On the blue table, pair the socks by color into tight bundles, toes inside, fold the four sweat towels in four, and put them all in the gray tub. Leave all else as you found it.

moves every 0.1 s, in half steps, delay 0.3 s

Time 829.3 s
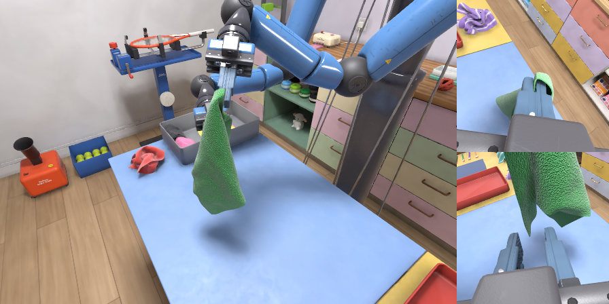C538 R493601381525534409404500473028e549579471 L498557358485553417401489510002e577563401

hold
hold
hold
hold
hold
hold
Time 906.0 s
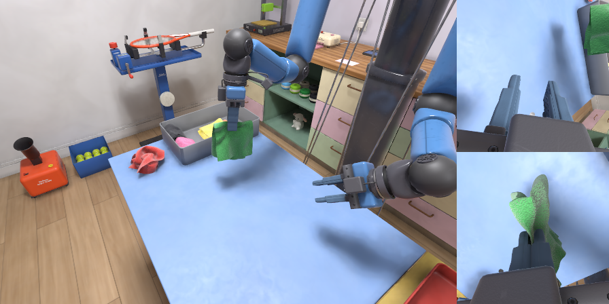C538 R500602409489598482498518598004e558581469 L553618357433561542494440579030e637584398

R477488539494526503500
R475492537494526503500
R474494539494526500500
R472494540493526499500
R471494542494528497500
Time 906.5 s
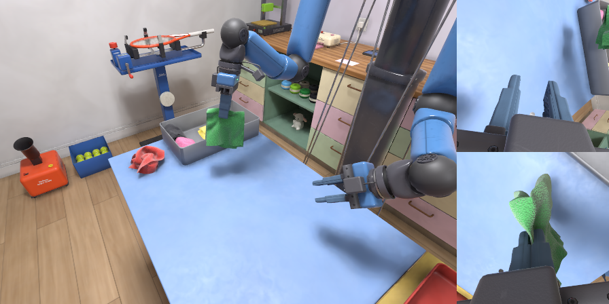C538 R494598420482596479523524594004e560582474 L553618357433561542494440579030e637584398

R470496546496530499500
R468496547496530499500
R467496549494528497500
R467496549494528497500
R467496549494528497500
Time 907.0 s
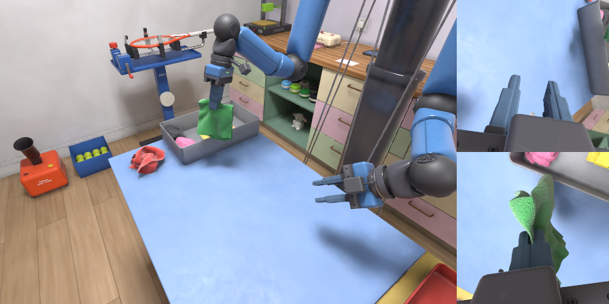C538 R486597432478595479548529583004e559582477 L553618357433561542494440579030e637584398

R468498547496526499500
R470498546496524499500
R471498542496520499500
R471498539496518499500
R474500536496514501500
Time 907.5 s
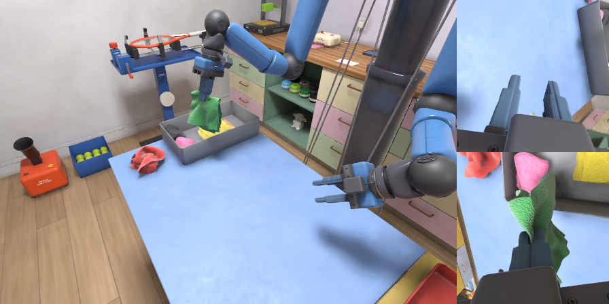C538 R476596445475595480569532566004e555582479 L553618357433561542494440579030e637584398

R475506534497508503500
R477518533497506506500
R477528530496504507500
R479534527497502506500
R479538524497502506500
